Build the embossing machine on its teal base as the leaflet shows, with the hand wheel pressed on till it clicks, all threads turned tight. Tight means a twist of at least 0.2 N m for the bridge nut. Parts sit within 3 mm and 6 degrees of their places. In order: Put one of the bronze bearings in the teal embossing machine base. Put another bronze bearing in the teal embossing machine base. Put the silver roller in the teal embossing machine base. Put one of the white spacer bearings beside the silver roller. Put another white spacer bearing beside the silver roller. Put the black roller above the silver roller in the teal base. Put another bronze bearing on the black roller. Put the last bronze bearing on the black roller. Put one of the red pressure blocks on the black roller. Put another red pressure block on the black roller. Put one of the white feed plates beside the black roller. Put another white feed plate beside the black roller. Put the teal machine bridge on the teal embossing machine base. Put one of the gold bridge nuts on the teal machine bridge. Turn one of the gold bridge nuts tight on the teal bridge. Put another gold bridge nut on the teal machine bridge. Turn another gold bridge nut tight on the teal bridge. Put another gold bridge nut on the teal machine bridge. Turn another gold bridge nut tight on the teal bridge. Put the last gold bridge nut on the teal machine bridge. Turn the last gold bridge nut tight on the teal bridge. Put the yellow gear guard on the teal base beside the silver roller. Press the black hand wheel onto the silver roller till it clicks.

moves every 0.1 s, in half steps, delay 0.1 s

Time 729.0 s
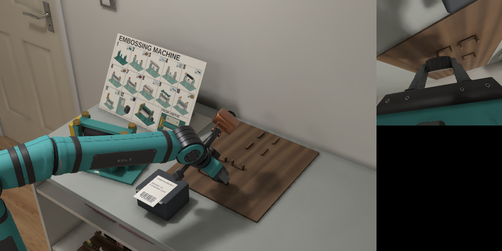C536 R515763551541583538439494579054

R459496509484530535500
R459496509485528538500
R459496511489528539500
R459496511491528539500
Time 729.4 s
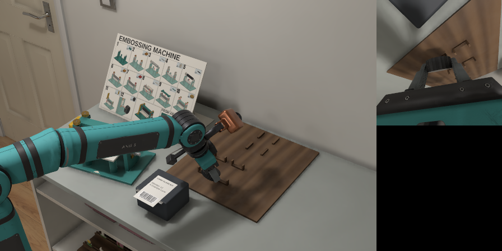C536 R509763553529593524455491589054

R456498513493528539500
R456496515495528540500
R456496515497528540500
R456496515499528541500
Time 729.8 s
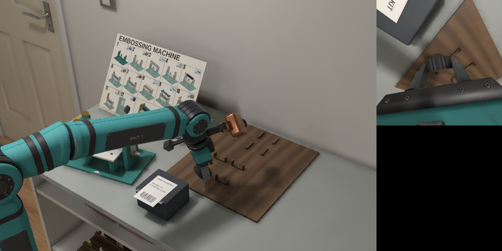C536 R502763555511598517472487595054

R455498517501528541500
R455496517503528542500
R457496519505528540500
R457498519507528541500
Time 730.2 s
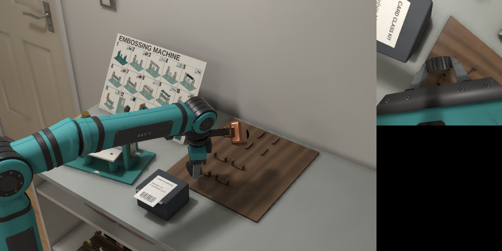C536 R494763558488598517494482598054

R457498519510528539500
R459498520512528539500
R458500521512528538500
R460502522514528538500
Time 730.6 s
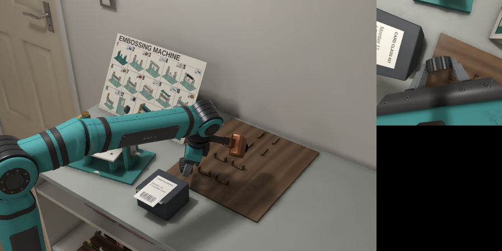C536 R488763561470592525514478597054

R463504520516528536500
R467504517517524533500
R472506514514522528500
R470504516512516519500
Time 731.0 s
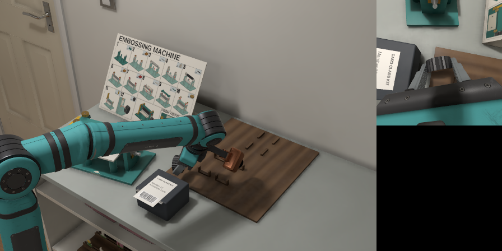C536 R482764565458582538533475591054

R461502518508510512500
R441500526
R416498537
R398498545
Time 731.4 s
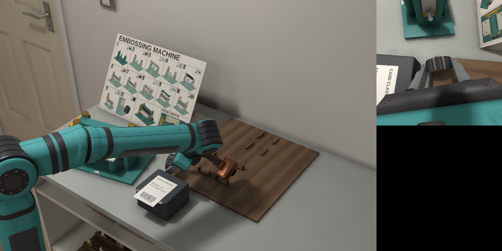C536 R476765569454577544540474588054

R392496546500500500500
R405496540
R428496529
R455496519
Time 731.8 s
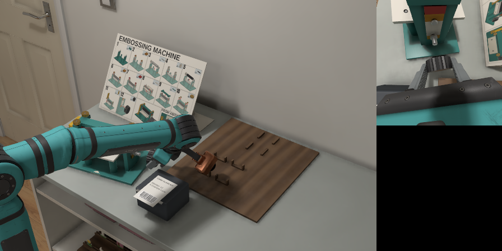C536 R459765576454577544540474588054

hold
hold
R496498499
hold
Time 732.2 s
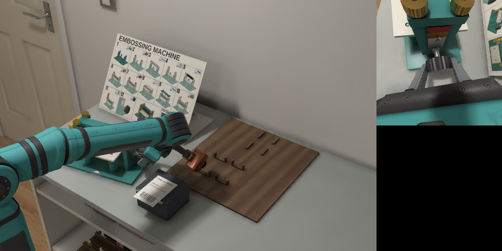C536 R455765578454577544540474588054

hold
R494496501
R489496502
R489496504
R489498502
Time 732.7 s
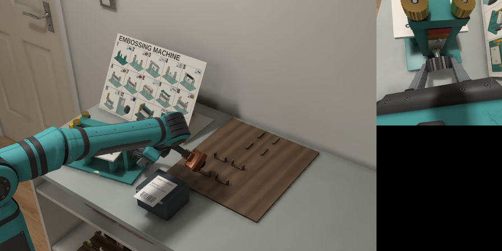C536 R454764578454577544540474588054

R491498502
R489498502
R487498503
R483498504
